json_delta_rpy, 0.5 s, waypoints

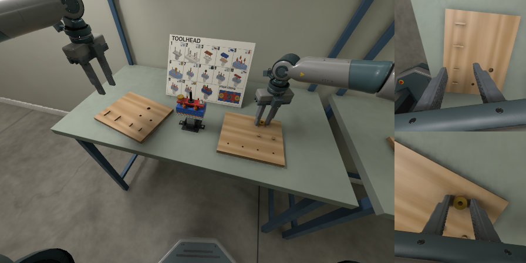R 645 -275 883, 0 0 -100, 10 -99 0, 40. L 656 372 1047, 0 0 -100, 97 -24 0, 52. Base. Head 2 49. Camera 134 3 1399, 65 2 -76, 3 -100 0

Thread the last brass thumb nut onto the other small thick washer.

{"right": {"position": {"x": 0.0, "y": 1.2, "z": 0.1}, "grip": 0.00}, "left": {"position": {"x": -0.1, "y": 0.1, "z": 0.0}}}
